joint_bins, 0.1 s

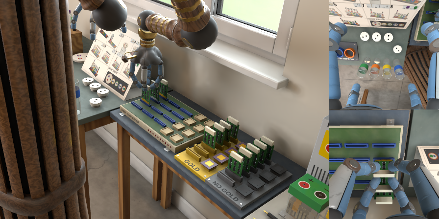R joints 8 40 -78 71 39 -82 34, 606 96 94, 0 0 -100, 89 45 0, 31, tips 0 -25 178, 25 0 179, 0 26 178, -25 0 179. L joints -48 43 84 111 -44 -107 67, 597 347 297, 3 2 -100, 49 -87 0, 195, tips 0 110 179, 110 0 179, 0 -110 179, -110 0 179. Torso joints 592. Base. Camera -545 -709 791, 74 45 -50, 55 -84 5

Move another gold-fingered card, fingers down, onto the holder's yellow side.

127 128 128 127 128 128 128 41 128 128 128 128 128 128 128 128 128 128 128 128 128 128 128 128 128 128 128 255 128 128 128 128 128 128 128 128 128 128 128 128 128 128 128 128
